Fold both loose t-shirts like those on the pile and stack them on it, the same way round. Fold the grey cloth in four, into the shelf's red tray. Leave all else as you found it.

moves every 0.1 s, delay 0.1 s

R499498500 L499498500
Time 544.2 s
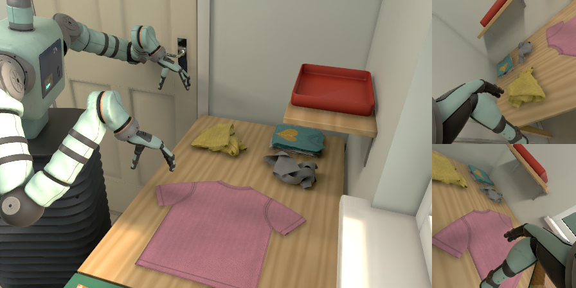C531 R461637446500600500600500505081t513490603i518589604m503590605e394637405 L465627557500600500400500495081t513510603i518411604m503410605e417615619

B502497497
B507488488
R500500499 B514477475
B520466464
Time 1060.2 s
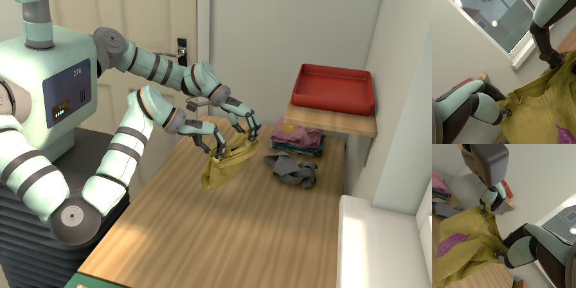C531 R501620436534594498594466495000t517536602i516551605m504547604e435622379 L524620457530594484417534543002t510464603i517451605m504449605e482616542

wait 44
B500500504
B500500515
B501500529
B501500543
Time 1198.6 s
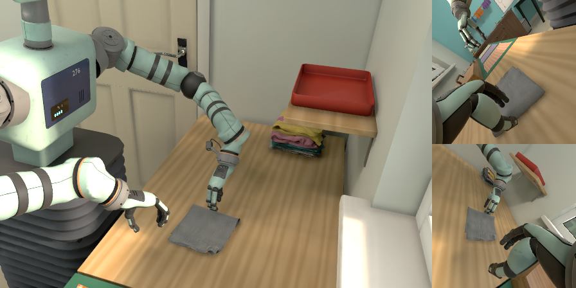C531 R465645401508600503592491538040t512513604i518565605m503565605e391581339 L504670449501600494538505592029t512481605i518439605m504440605e483616537

R506516512500485499500t501502500
R507517512500484499500t500507499i500495499m500498499
R507516513500484498500t500501500i500499500m500499500
R506517513500484499500t500505500i500496500m500498500
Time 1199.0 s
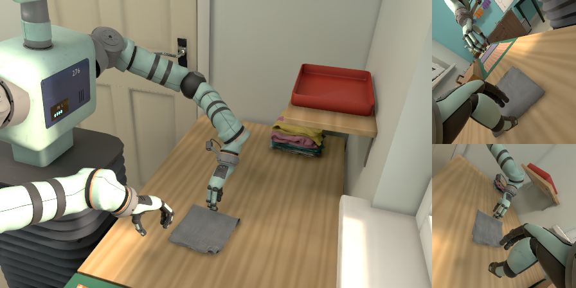C531 R468652405508599505582490556036t513515604i518564605m503564605e396585340 L504670449501600494538505592029t512481605i518439605m504440605e483616537

R506517513500484499500t500500501i500499500
R507517513500483499500t500501500m500499500e526501508
R507517513500483499500t500506499i500496499m500497500e528499510
R507517512499484498500t500503500i500497500m500496500
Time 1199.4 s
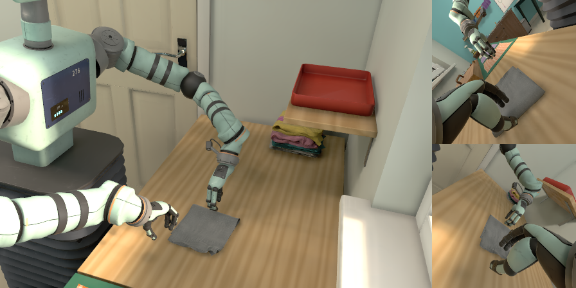C531 R471660411508599508565489575031t513518605i518561605m503563605e406588343 L504670449501600494538505592029t512481605i518439605m504440605e483616537

R507516512499484498500t500503500i500496500m500495500
R506517513499484499500t500499500i500501500m500500501
R505514511500487499500t500506499i500497500m500499500
R502510507t500501500i500500501
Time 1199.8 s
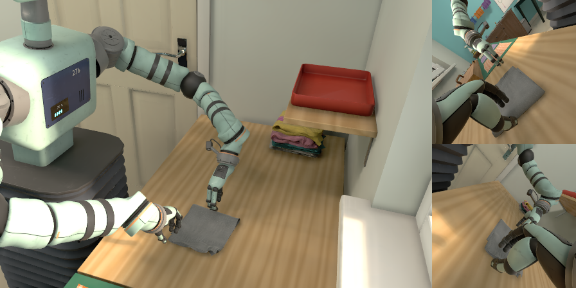C531 R474669416508599509545488589024t513521604i518558605m503559605e415592348 L504670449501600494538505592029t512481605i518439605m504440605e483616537

R500508503t500507499i500496500m500497499
R500507502t500498500i500499500m500498500
R501507502
R501507503i500501500
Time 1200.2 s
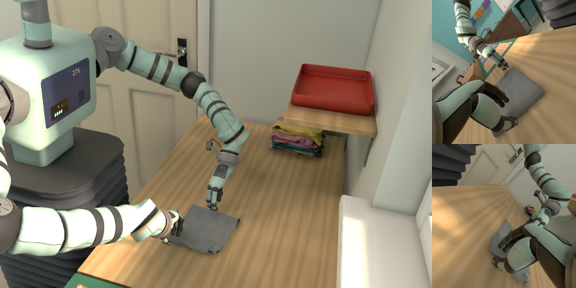C531 R475673418508599510540488591018t513526604i518555605m503557605e417597350 L504670449501600494538505592029t512481605i518439605m504440605e483616537

R501506503
R501507502
R500505502
R499502501
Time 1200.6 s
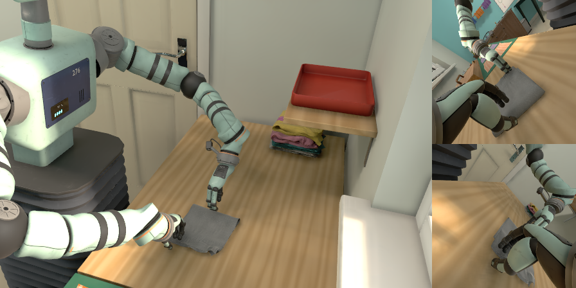C531 R476677419508599510540488591022t513522604i518556605m503557605e418600351 L504670449501600494538505592029t512481605i518439605m504440605e483616537

hold
Rt500504499i500497499m500498499
Rt501509498i500493498m500496499
Rt501515496i500490497m500495498
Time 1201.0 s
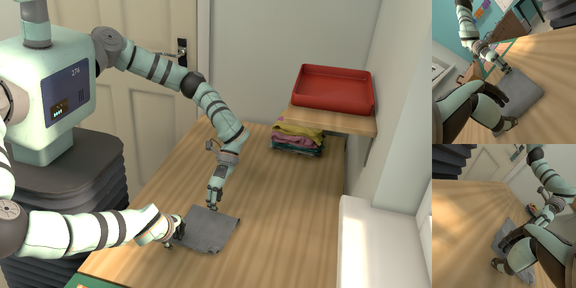C531 R476677419508599509540488591020t513523603i518555605m503556605e418600351 L504670449501600494538505592029t512481605i518439605m504440605e483616537

hold
R499500502m500497499
Rt499490504i500508503m500503502
Ri500510503
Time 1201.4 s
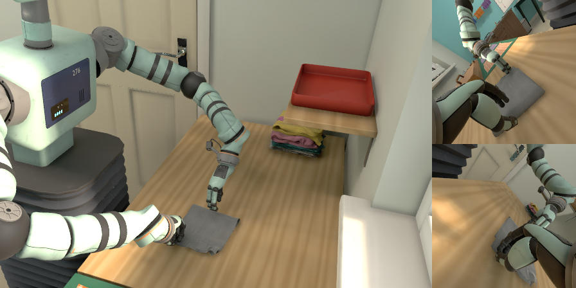C531 R477678419508599510540488591000t514536600i518547602m503551603e418601351 L504670449501600494538505592029t512481605i518439605m504440605e483616537

Rt499490504i500508503m500503502
Rt499492502i500503501m500500501
Rt499495502i500498500m500497500
Rt500499501m500498499
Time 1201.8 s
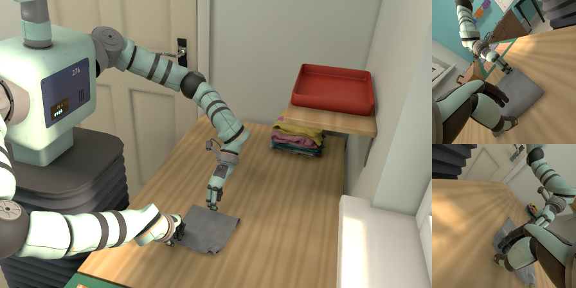C531 R477677419508599510540488591012t513531603i518555606m503554606e418601351 L504670450501600494538505592029t512481605i518439605m504440605e483616537

Rt500503500i500495499m500498499
Rt500508498i500492498m500497499
Rt501512496i500490497m500496499
Rm500496498
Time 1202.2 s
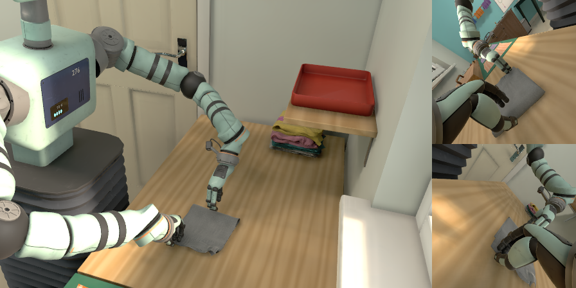C531 R476678419508599510540488591002t513535602i518549604m503551605e418601351 L504670449501600494538505592029t512481605i518439605m504440605e483616537

Rm500497499
R499499501t499491504i500502502m500500502
Rt499493503i500503501m500503502
Rt500500501i499499500m500500501
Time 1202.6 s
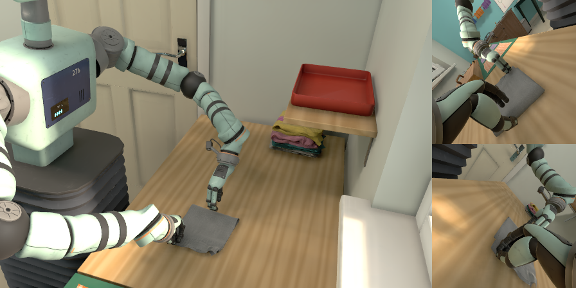C531 R477678419508599510540488591000t513537603i518547604m503548604e418601351 L504670449501600494538505592029t512481605i518439605m504440605e483616537

Rt500496501i500501500m500501500
Rt500501500i500498500m500498500
Rt501505498i500495499m500497499
Rt501511495i499492497m500495498
Ri499492497
hold
